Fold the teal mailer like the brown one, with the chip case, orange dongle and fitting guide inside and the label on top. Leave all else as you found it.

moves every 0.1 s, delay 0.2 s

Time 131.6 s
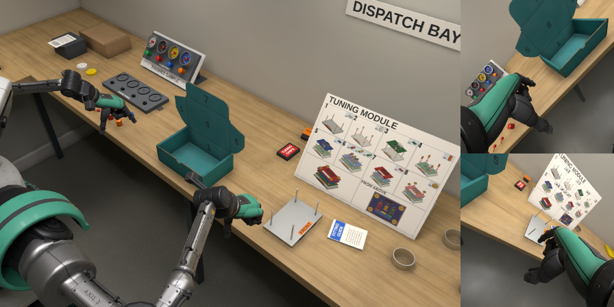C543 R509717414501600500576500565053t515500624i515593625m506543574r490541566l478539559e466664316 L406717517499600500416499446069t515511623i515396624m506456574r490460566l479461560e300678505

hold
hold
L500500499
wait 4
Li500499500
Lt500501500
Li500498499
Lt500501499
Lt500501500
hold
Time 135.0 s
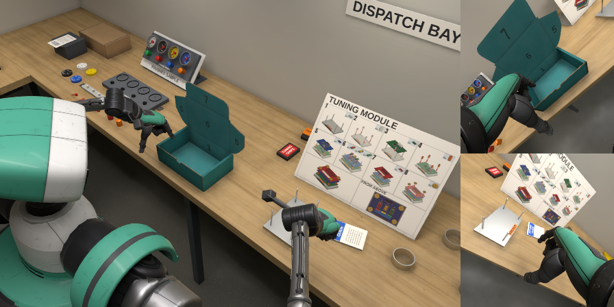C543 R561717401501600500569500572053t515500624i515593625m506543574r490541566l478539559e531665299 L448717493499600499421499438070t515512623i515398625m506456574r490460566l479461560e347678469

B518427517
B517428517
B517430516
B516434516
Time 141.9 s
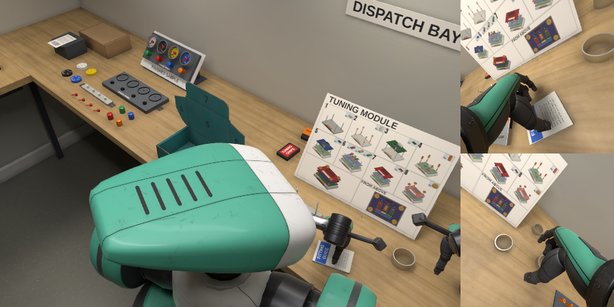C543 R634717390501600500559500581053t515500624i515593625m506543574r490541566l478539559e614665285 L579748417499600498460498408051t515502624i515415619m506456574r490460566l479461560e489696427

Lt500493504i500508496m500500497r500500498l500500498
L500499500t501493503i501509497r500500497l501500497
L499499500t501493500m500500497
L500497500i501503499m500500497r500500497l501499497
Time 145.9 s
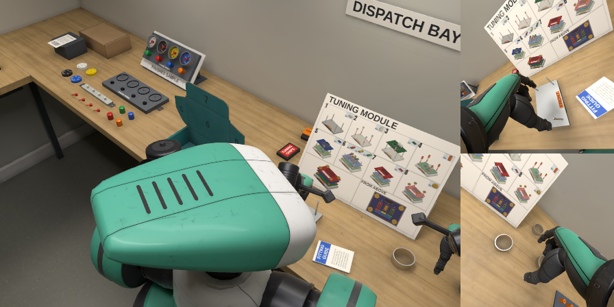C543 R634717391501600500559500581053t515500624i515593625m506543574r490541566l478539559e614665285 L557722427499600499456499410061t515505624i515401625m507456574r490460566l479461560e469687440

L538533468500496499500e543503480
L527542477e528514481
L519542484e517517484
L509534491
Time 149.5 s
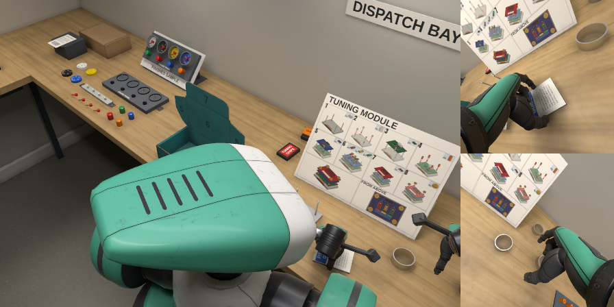C543 R634717390501600500559500581053t515500624i515593625m506543574r490541566l478539559e614665285 L574750411499600499460499408045t516492623i515409621m507456567r490460559l479461554e488696429

L500490501
L500482500
L498472501t498492498m500499498r500499499l500499499e501486505
L495462504
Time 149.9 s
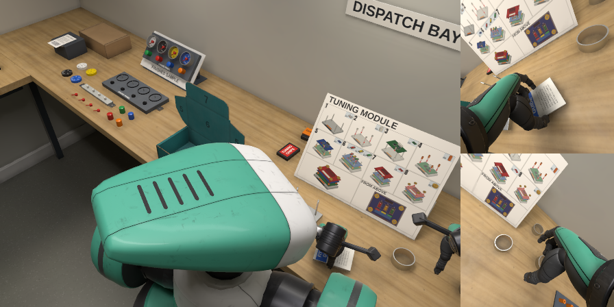C543 R634717391500600500559500581053t515500624i515593625m506543574r490541566l478539559e614665285 L574746411499600499460499408045t516492623i515409621m507456564r490459557l479460552e488694429

L488454511
L478451519r499499499l500499499
L466458528500502500500
L457471536500505500500e449485524
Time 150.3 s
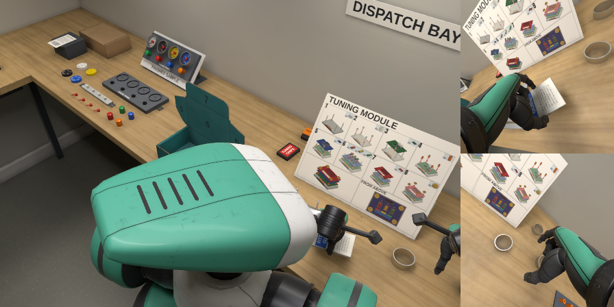C543 R634717390500600500559500581053t515500624i515593625m506543574r490541566l478539559e614665285 L569730415500600499460499408045t515492622i515409621m507455562r490458557l478459551e484687434

L451484541500507500500e437488522
L449491543500509501500e429491516
L448494544500510501500e426493508
L447495544500510500500e424492500
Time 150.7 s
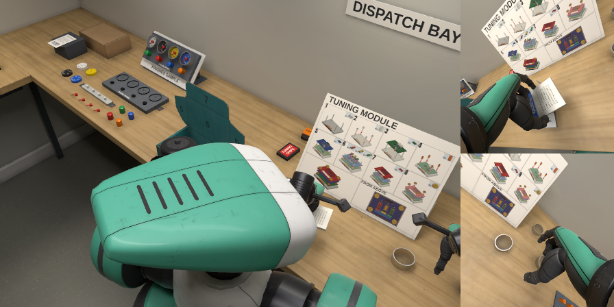C543 R634717391500600500559500581053t515500624i515593625m506543574r490541566l478539559e614665285 L551721431500600499452499412045t515492622i515409621m507455562r490458556l478458551e461683443

L447495544501509500500e426491493
L447495544501509500500e430489486
L448495544500510501500e434489480
L447496544500510501500e441487476
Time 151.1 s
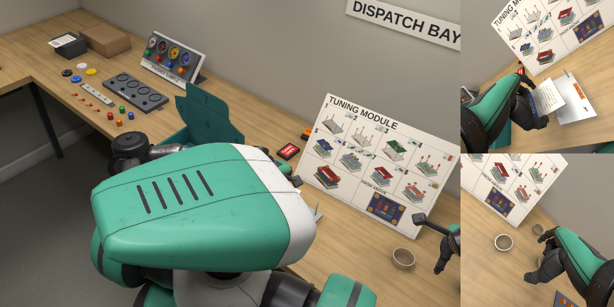C543 R634717391500600500559500581053t515500624i515593625m506543574r490541566l478539559e614665285 L530719449500600500441500420045t515492622i515409621m507455562r490458556l478458551e431679441

L453496539500508500500
L463497531500506500500
L477497520500504500500
L489498510
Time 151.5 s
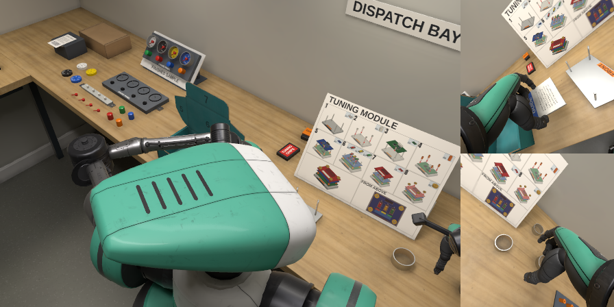C543 R634717391501600500559500581053t515500624i515593625m506543574r490541566l478539559e614665285 L511718466499600500431499428045t515492622i515409621m507455562r490458556l478458551e411675433

hold
hold
L501500499
hold
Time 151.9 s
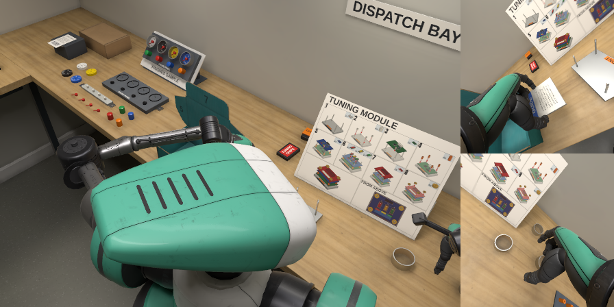C543 R634717391501600500559500581053t515500624i515593625m506543574r490541566l478539559e614665285 L509717467499600500430499428045t515492622i515409621m507455562r490458556l478458551e409674431

hold
L500500499
hold
hold
L500500500
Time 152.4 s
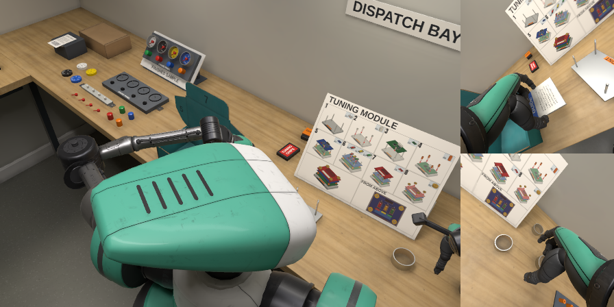C543 R634717391501600500559500581053t515500624i515593625m506543574r490541566l478539559e614665285 L509717467499600500430499428045t515492622i515409621m507455562r490458556l478458551e409674431

L500500500500501500500
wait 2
B502505504
B507514512
B512525521
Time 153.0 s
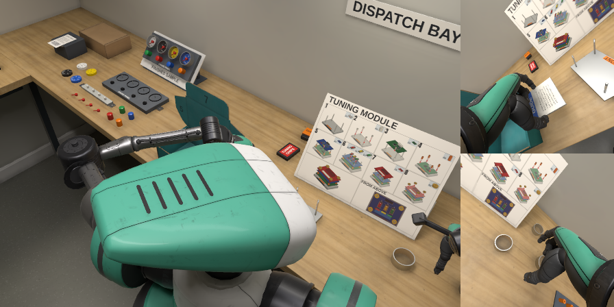C543 R634717391501600500559500581053t515500624i515593625m506543574r490541566l478539559e613665286 L509718467499600500430499429045t515492622i515409621m507455562r490458556l478458551e408674431

B517534529
B521544536
B524552543
B526558548
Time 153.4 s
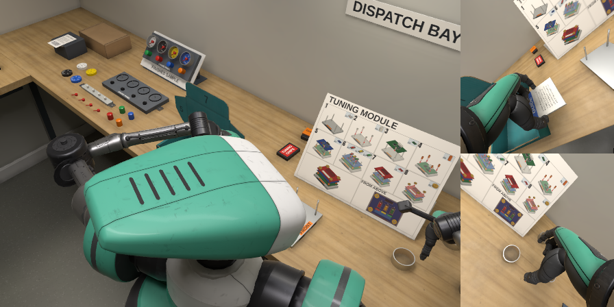C543 R624717408500600500554500584053t515500624i515593625m506543574r490541566l478539559e609665306 L495717476499600500434499424045t515492622i515409621m507455562r490458556l478458551e394674436

B528562552
B529565555
B530566556
B529565555
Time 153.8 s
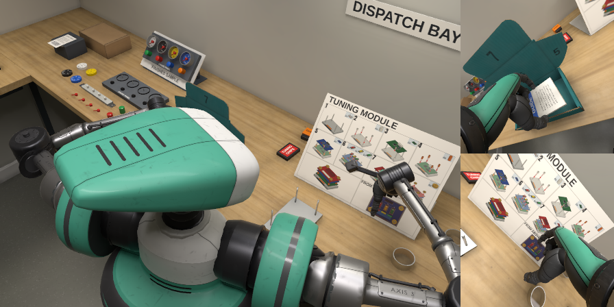C543 R597717446500600500542500591053t515500624i515593625m506543574r490541566l478539559e596665344 L460717496499600500445499416045t515492622i515409621m507455562r490458556l478458551e364674442

B529562552
B526558548
B524552544
B520544538
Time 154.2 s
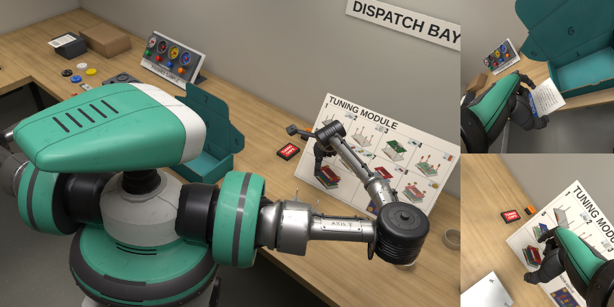C543 R562717483501600500527500596053t515500624i515593625m506543574r490541566l478539559e577665381 L419718512500600499459499409045t515492622i515409621m507455562r490458556l478458551e333674443

B517535530
B512525521
B508515513
hold
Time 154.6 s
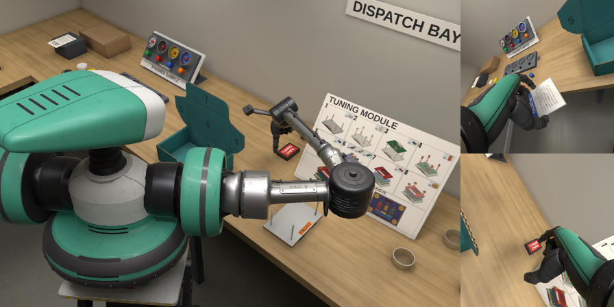C543 R535717504501600500518500598053t515500624i515593625m506543574r490541566l478539559e563665401 L390718518500600499468499405045t515492622i515409621m507455562r490458556l478458551e315674442

hold
hold
hold
hold
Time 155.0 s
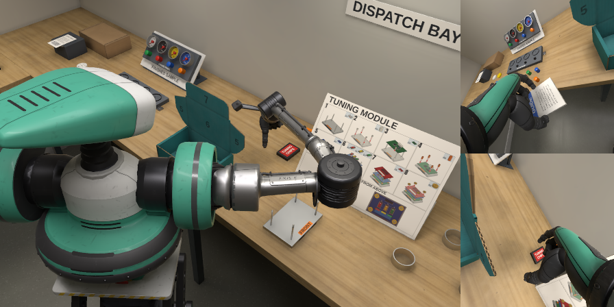C543 R533717506501600500516500599053t515500624i515593625m506543574r490541566l478539559e562665403 L387717518499600499469499405045t515492622i515409621m507455562r490458556l478458551e313674441

hold
hold
hold
hold
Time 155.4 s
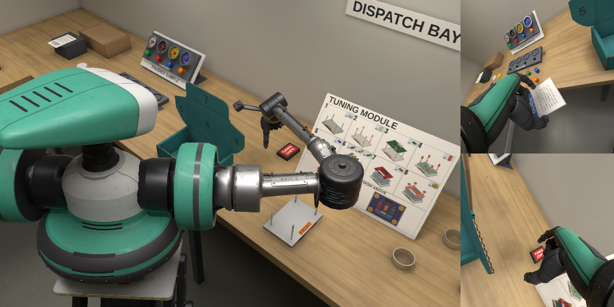C543 R532717506501600500516500599053t515500624i515593625m506543574r490541566l478539559e561665403 L387718519500600499469499405045t515492622i515409621m507455562r490458556l478458551e313674441

R509500508499504498500
R518500518498508495500
R532501531497513492500
R542502539496517489500
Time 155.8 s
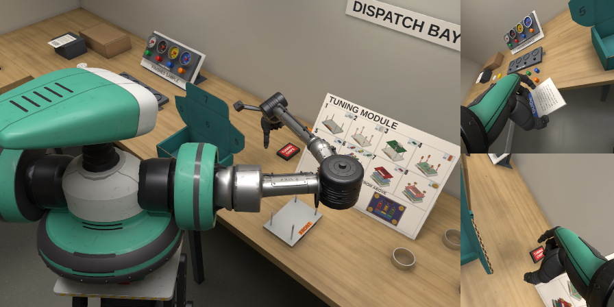C543 R535717508502600499520500598053t515500624i515593625m506543574r490541566l478539559e561668407 L387717518500600500469499405045t515492622i515409621m507455562r490458556l478458551e313674441

R547502544496520488500
R548502545496521488500
R547503545496520488500
R546507543496518488500
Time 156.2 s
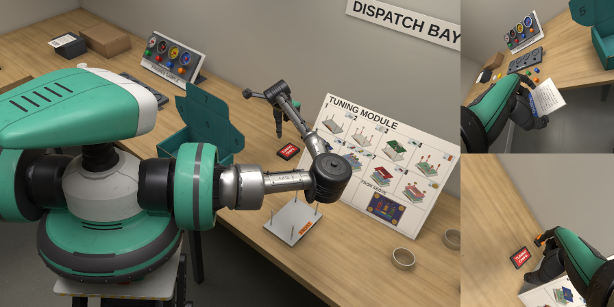C543 R551718523514599491542502591053t515500624i515593625m506543574r490541566l478539559e556681425 L387718518499600499469499405045t515492622i515409621m507455562r490458556l478458551e313674442

R542519539497513490500
R536533533499508494500e475506534
R528541524
R520540516
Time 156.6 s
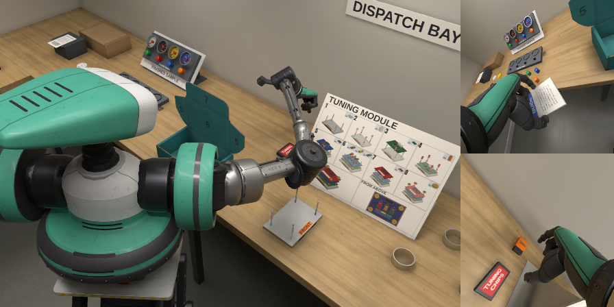C543 R571725540523595480562501579053t515500624i515593625m506543574r490541566l478539559e545686444 L387718519500600499469499405045t515492622i515409621m507455562r490458556l478458551e313674441

R510533508
R504522503
R501511500501500499500
hold
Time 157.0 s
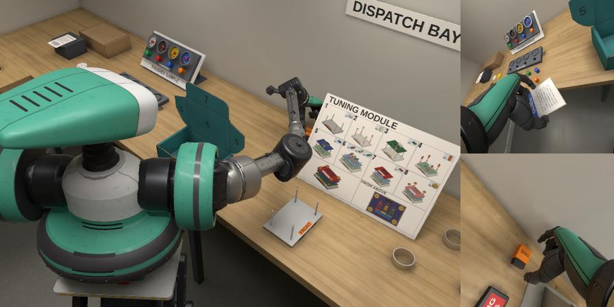C543 R576738544524595481562500578053t515500624i515593625m506543574r490541566l478539559e541689449 L387718518500600499469499405045t515492622i515409621m507455562r490458556l478458551e313674441

hold
hold
R499504498500498500500
R497510497500495500500
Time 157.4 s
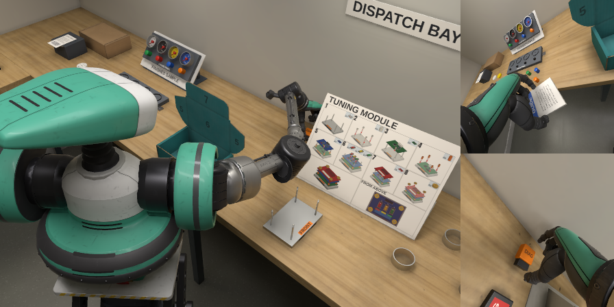C543 R576739544525595481563500578053t515500624i515593625m506543574r490541566l478539559e541690449 L387718518500600499469499405045t515492622i515409621m507455562r490458556l478458551e313674441

R498517497
R499520498500497500500
R499517499
R499510500t500504500i500498500
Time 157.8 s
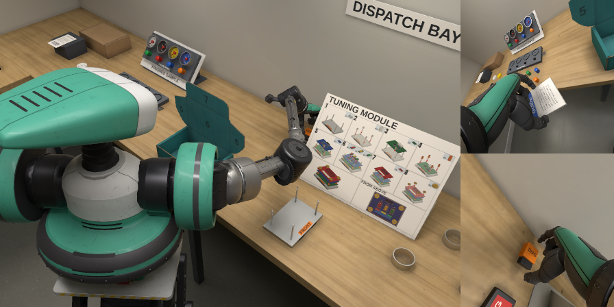C543 R576744543525595482559500581053t515500624i515593625m506543574r490541566l478539559e541692447 L387718518500600499469499405045t515492622i515409621m507455562r490458556l478458551e313674441

R500504500t500510500i500492500
Rt500513500i500488500
R500500500t500513500i500488500
Rt500512500i500488500
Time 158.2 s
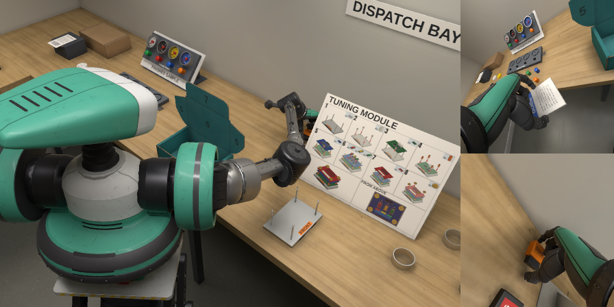C543 R575748543526595482558500581045t515506624i515589625m506543574r490541566l478539559e541693447 L387718519500600499469499405045t515492622i515409621m507455562r490458556l478458551e313674441

Rt500510500i500489500
Rt501501500i501497500
Rt501506499i501493499m500500498r500500498l501501498
R500500500t502510499i502489499m500500497r500500497
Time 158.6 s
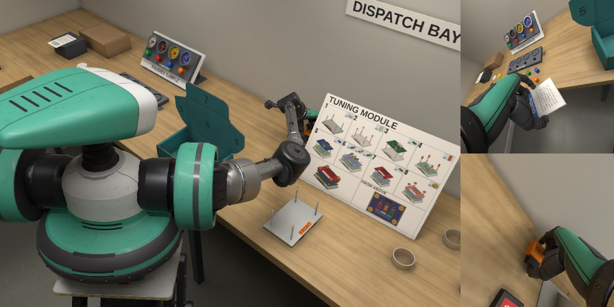C543 R575748543526595482558500581034t515513624i515581626m506543574r490541565l478539559e541693447 L387718518500600499469499405045t515492622i515409621m507455562r490458556l478458551e313674441

R500498500t501510499i501490499m500500497l501501497
R500493500t501512499i502487499m500500497r500500497
R500482500t500513499i501488499m500500497r500500497l500500498
R500472499m500500497l500500498
R497462497m500500497r500500497l500500498
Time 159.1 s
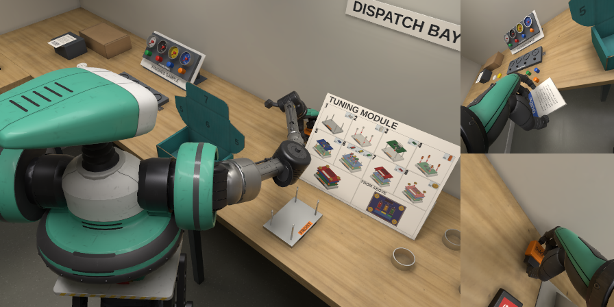C543 R575745543526595482558500581033t515514624i515580626m506543569r490541562l479540556e541692447 L387718519500600499469499405045t515492622i515409621m507455562r490458556l478458551e313674441

R494456494
R484450486m500500497r500501497l500501498e516484487
R474451476500499501500
R464462466501494505500
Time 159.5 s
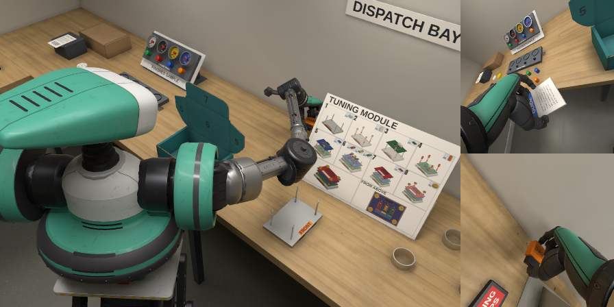C543 R572729541526595483558499581032t515514624i515580626m506543566r490541559l479540554e546687444 L387718519500600499469499405045t515492622i515409621m507455562r490458556l478458551e313674441

R457477458502488508500m500501498r500501498l500501498
R452489453503484511500
R450495451503482513500
R449497451504481514500
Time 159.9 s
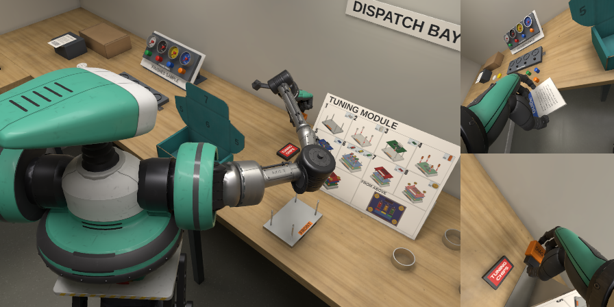C543 R556718526520597490546500589033t515514624i515580626m506544564r490542556l478542551e556682427 L387718519500600499469499405045t515492622i515409621m507455562r490458556l478458551e313674442

R450498453504481514500
R457498460503485512500
R468499471502489509500
R483500484501494506500
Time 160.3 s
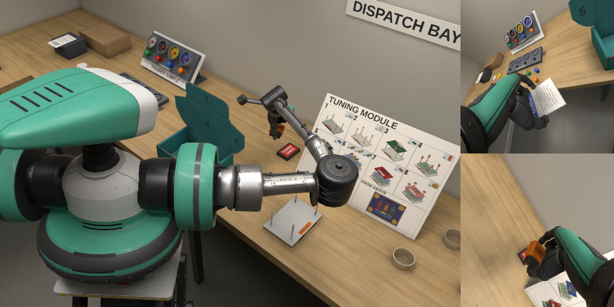C543 R536717509506600499523500597033t515514624i515580626m506544563r490542556l478542551e561668406 L387718518500600499469499405045t515492622i515409621m507455562r490458556l478458551e313674442

hold
hold
R500500501499500501500
hold
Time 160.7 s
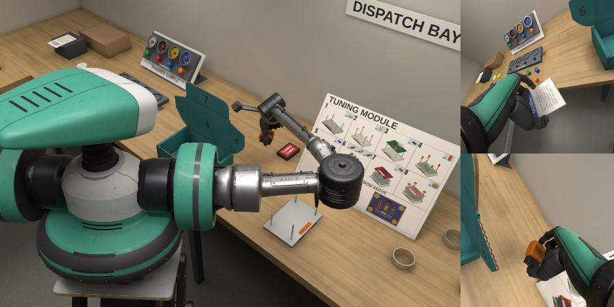C543 R532717505501600500518500598033t515514624i515580626m506544563r490542556l478542551e561663402 L387718518500600499469499405045t515492622i515409621m507455562r490458556l478458551e313674441

hold
hold
Rt502512499m500501499r499501500 B500502497
B501508487
B503517471
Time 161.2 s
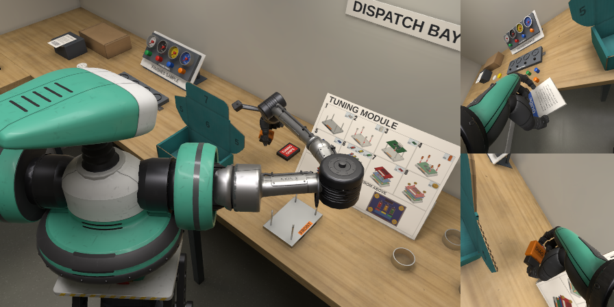C543 R532717505500600499518501598033t515514624i515580626m506544563r490542556l478542551e561664402 L387718518500600499469499405045t515492622i515409621m507455562r490458556l478458551e313674442

B505527455
B506535442
B507541433
B508544426
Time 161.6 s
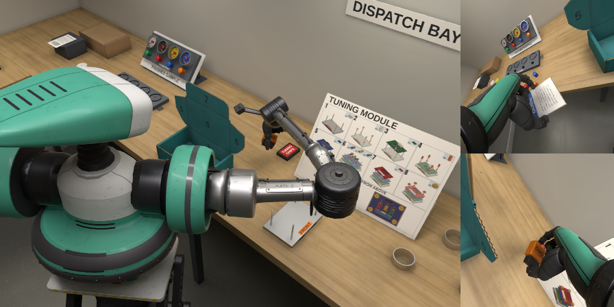C543 R534717497500600499527501596033t516514625i515580626m506545562r490543556l478542551e552664390 L391717524499600500461499408045t515492622i515409621m507455562r490458556l478458551e309674457

B509546422
B509546422
B509544426
B508540433
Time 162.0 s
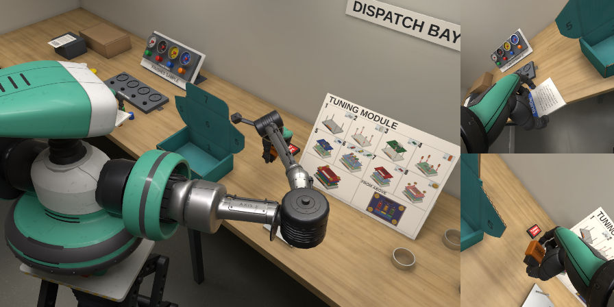C543 R534717479500600500546500589033t516514625i515580626m506545562r490543556l478542551e530664370 L400717534499600500443499418045t515492622i515409621m507455562r490458556l478458551e307674486

B506533443
B504526457
Rt500512498 B503516472
B501508487
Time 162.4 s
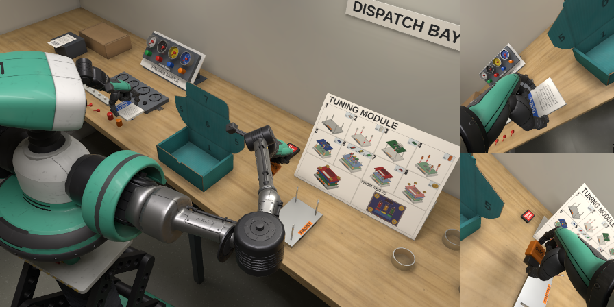C543 R532716464500600499561500579033t516514625i515580626m506545562r490543556l478542551e510664358 L409718543500600499429499430045t515492622i515409621m507455562r490458556l478458551e309674510

hold
hold
hold
hold
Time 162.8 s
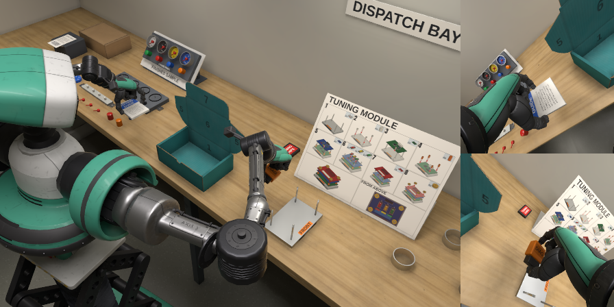C543 R532717461500600499564501577033t515514624i515580626m506545562r490543556l478542551e507664357 L412718544499600500426499432045t515492622i515409621m507455562r490458556l478458551e310674513

hold
hold
hold
hold
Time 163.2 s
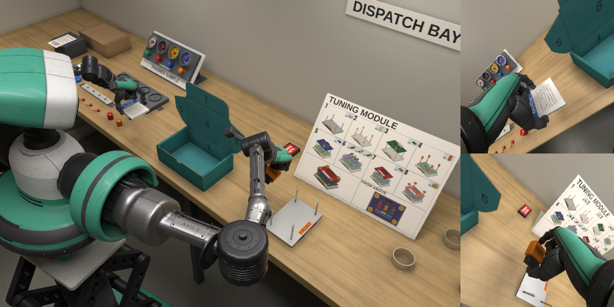C543 R532717461500600499564501577033t515514624i515580626m506545562r490543556l478542551e507664357 L412718544499600500427499432045t515492622i515409621m507455562r490458556l478458551e310674513

L510500491
L521502482500499500500
L536504469500498500500
L546505461500497500500
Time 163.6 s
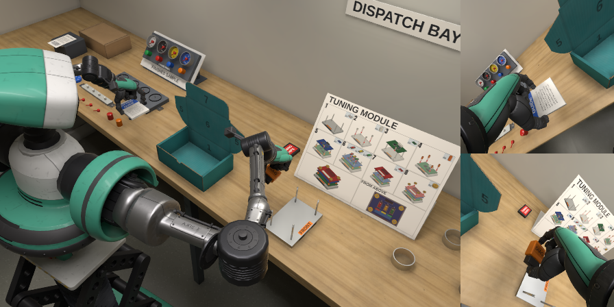C543 R531717461500600499564500577033t515514624i515580626m506545562r490543556l478542551e507664357 L414718541499600500427499432045t515492622i515409621m507455562r490458556l478458551e313675514

L552505456500497500500e555510521
L553505455500497500500
L552504456500497500500
L552505459500497500500
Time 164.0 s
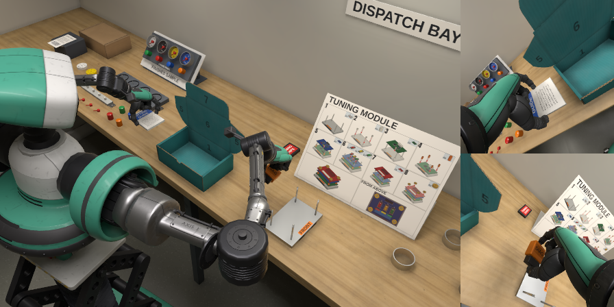C543 R532717461500600499564501577033t515514624i515580626m506545562r490543556l478542551e507664357 L435720524499600500430499429045t515492622i515409621m507455562r490458556l478458551e333680522

L554509471
L554513485500499499500e557506495
L543521497500499499500e539507494
L527530504e522510494
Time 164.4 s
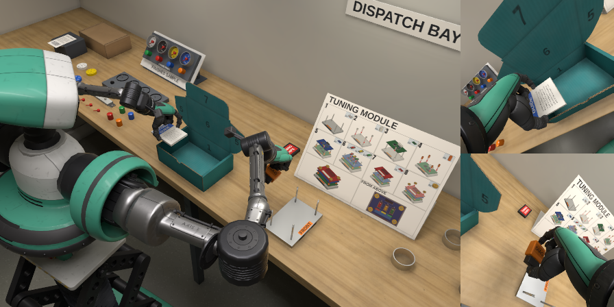C543 R532717461500600499564501577033t515514624i515580626m506545562r490543556l478542551e507664357 L454723512499600500432499427045t515492622i515409621m507455562r490458556l478458551e359684522

L512538504
L503539504
L499538502
L499534501
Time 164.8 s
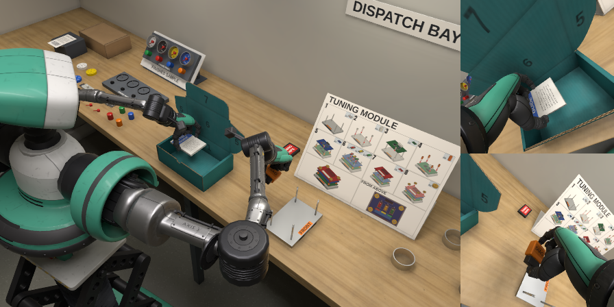C543 R532717461500600499564501577033t515514624i515580626m506545562r490543556l478542551e507664357 L464737512499600500432499426045t515492622i515409621m507455562r490458556l478458551e365689520

L500525500
L500516500
L499508500
L499503500t499494499i501512500r500499500
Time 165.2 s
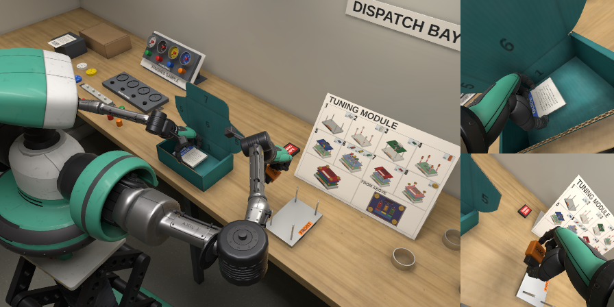C543 R532717461500600499564501577033t515514624i515580626m506545562r490543556l478542551e507664357 L464748512499600500432499426045t515492622i515409621m507455562r490458556l478458551e364694518

Lt500498500i501504501
Lt501500501i500500501r500501500
L500500500t497501501i500499502r500501500
Lt497501501i500498503
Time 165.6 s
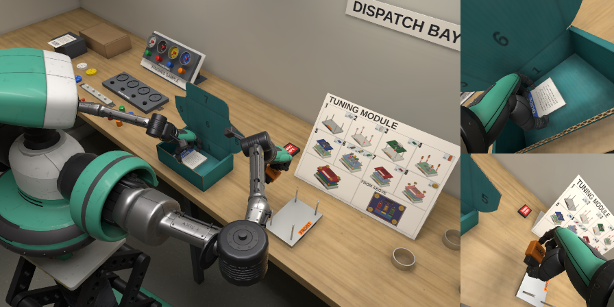C543 R532717461500600499564501577033t515514624i515580626m506545562r490543556l478542551e507664357 L464749512499600500432499426047t515493623i515407621m507455562r490457556l478458551e364694518

Lt498502501i500498503
L499501500500500500500t498506501i500495502m500500502r500500501l500501501
Lt502513501i500494501m500501506r500501504l501503503
Lt503516500i500496501m500502507l500501504
